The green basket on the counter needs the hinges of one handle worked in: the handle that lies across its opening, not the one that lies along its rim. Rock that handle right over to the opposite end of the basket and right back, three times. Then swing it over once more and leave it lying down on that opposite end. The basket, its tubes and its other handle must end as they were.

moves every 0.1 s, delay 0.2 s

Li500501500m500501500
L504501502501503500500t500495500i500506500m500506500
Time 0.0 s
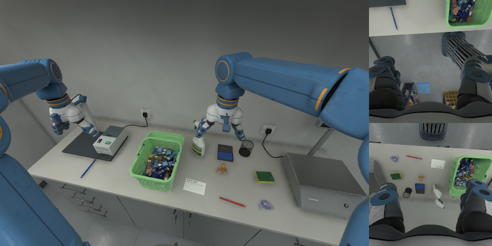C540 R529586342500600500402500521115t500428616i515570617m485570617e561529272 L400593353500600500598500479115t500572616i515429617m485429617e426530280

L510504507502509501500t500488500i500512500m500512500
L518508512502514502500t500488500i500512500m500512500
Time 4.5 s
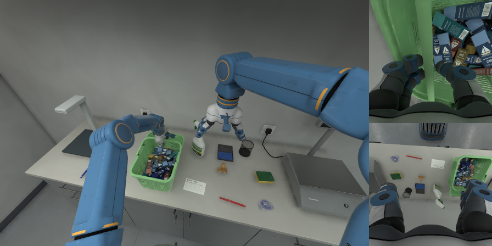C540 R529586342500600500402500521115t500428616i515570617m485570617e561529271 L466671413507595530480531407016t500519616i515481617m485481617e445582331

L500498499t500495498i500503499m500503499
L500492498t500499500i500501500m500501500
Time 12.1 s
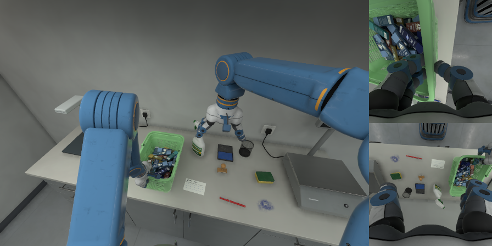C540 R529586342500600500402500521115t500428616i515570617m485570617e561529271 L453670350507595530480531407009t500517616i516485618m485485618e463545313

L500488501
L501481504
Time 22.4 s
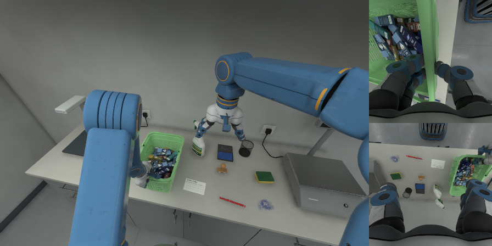C540 R529586342500600500402500521115t500428616i515570617m485570617e561529272 L453670350507595530480531407014t500519615i515483617m485483617e465546314

Lt500501500
hold
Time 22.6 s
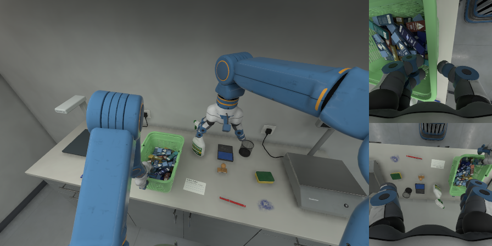C540 R529586342500600500402500521115t500428616i515570617m485570617e560529271 L453671350507595530480531407027t500527616i515477617m485477617e465546313

Lt500501500i500497500m500497500
L499493498t500507500i500492500m500491500
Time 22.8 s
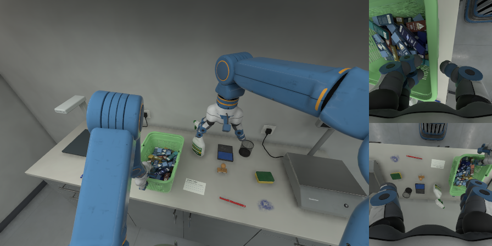C540 R529586342500600500402500521115t500428616i515570617m485570617e561529272 L453671351507595530480531407029t500527616i515476617m485476617e465546314

L499483495t500513500i500486500m500486500
L498471490t500517500i500482500m500482500
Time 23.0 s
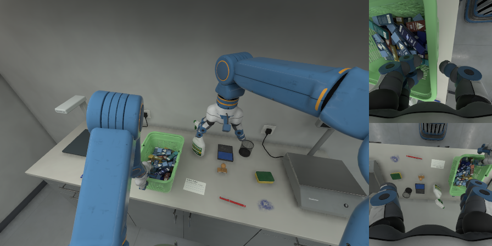C540 R529586342500600500402500521115t500428616i515570617m485570617e561529271 L452670350506595530480531407032t500528616i515474617m485474617e464545312

L498464486t500519500i500480500m500480500
L499470488500500499500t500515500i500484500m500484500e440478464
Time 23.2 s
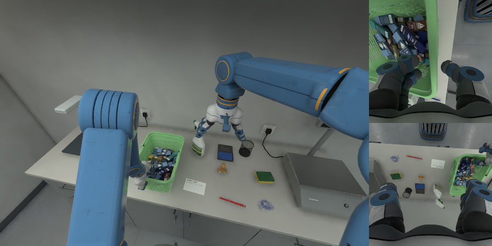C540 R529586342500600500402500521115t500428616i515570617m485570617e560529271 L452664348506595530480531407049t500537616i515465617m485465618e458539307

L498477493500500500500e440490470
L496481496
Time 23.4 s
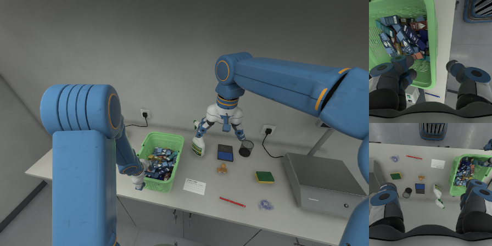C540 R529586342500600500402500521115t500428616i515570617m485570617e560529272 L452657346507595530480531407069t500547616i515455618m485455618e446534299

L499484497
L502486495
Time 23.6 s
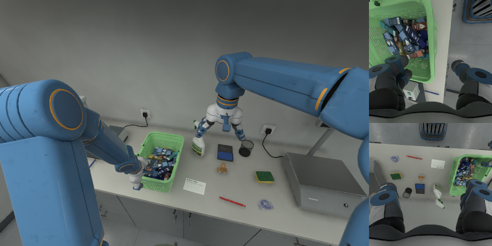C540 R529586342500600500402500521115t500428616i515570617m485570617e561529272 L451652345506595530480531407077t500551616i515451617m485451618e437533293

L501485494t500501500
L499481493
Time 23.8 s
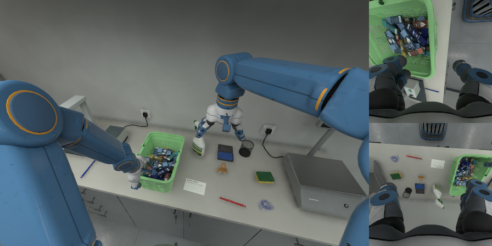C540 R529586342500600500402500521115t500428616i515570617m485570617e561529271 L451650344506595530480531407079t500551616i515450617m485450618e434531289

L497473491
L498470490
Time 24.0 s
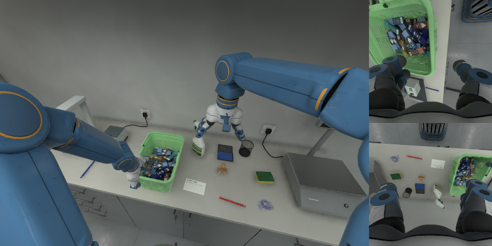C540 R529586342500600500402500521115t500428616i515570617m485570617e560529272 L451646343506595530480531407079t500552616i515450617m485450618e432530285

L499476491
L500485494
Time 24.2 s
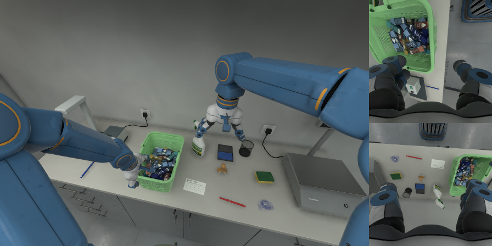C540 R529586342500600500402500521115t500428616i515570617m485570617e561529271 L450640341506595530480531407080t500552616i515450617m485450618e431527277

L500493498
hold
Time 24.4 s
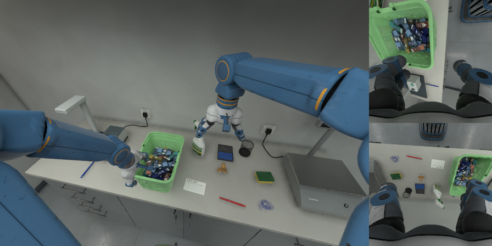C540 R529586342500600500402500521115t500428616i515570617m485570617e561529272 L450635339506595530480531407080t500552616i515450617m485450618e430526273

hold
hold
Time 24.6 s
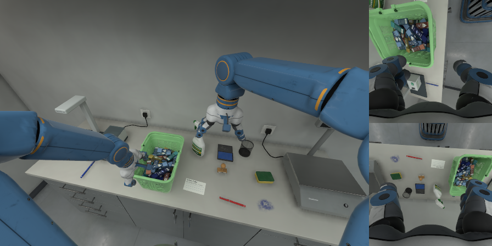C540 R529586342500600500402500521115t500428616i515570617m485570617e561529272 L450634339507595530480531407080t500552616i515450617m485450618e430526272

hold
hold
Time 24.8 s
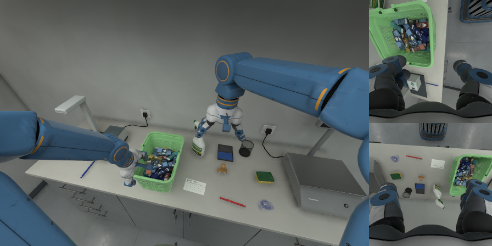C540 R529586342500600500402500521115t500428616i515570617m485570617e561529271 L450634339507595530480531407080t500552616i515450617m485450618e430526272

L500500500
hold
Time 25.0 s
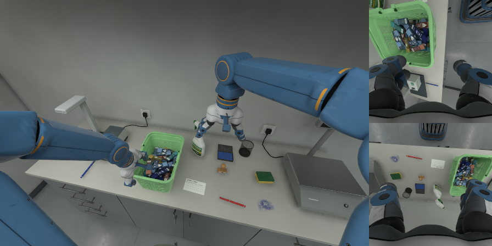C540 R529586342500600500402500521115t500428616i515570617m485570617e561529272 L450634339507595530480531407080t500552616i515450617m485450618e430526273

L500500500
hold
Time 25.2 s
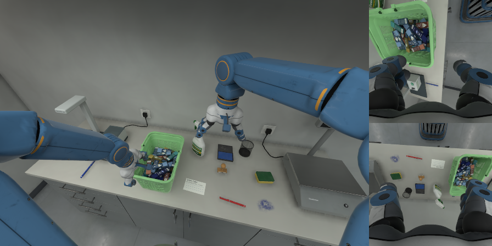C540 R529586342500600500402500521115t500428616i515570617m485570617e561529272 L450634339507595530480531407080t500552616i515450617m485450618e430526272

hold
hold
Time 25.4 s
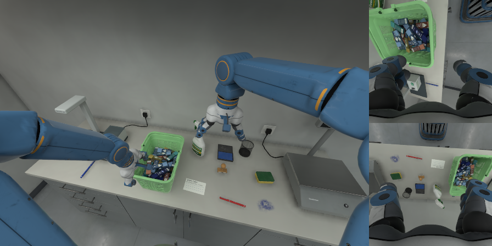C540 R529586342500600500402500521115t500428616i515570617m485570617e561529272 L450634339507595530480531407080t500552616i515450617m485450618e430526273

hold
hold
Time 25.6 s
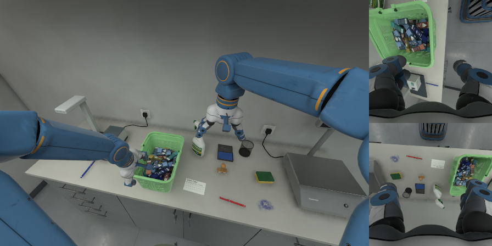C540 R529586342500600500402500521115t500428616i515570617m485570617e561529272 L450634339507595530480531407080t500552616i515450617m485450618e430526273

hold
hold
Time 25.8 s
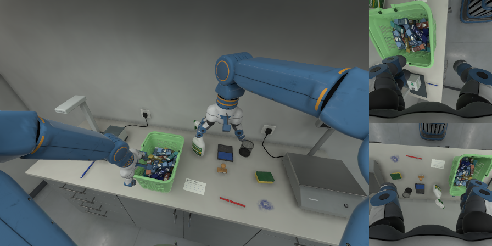C540 R529586342500600500402500521115t500428616i515570617m485570617e561529272 L450634339507595530480531407080t500552616i515450617m485450618e430526273

hold
hold
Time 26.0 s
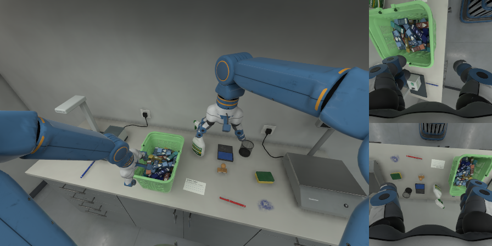C540 R529586342500600500402500521115t500428616i515570617m485570617e561529272 L450634339507595530480531407080t500552616i515450617m485450618e430526273

done
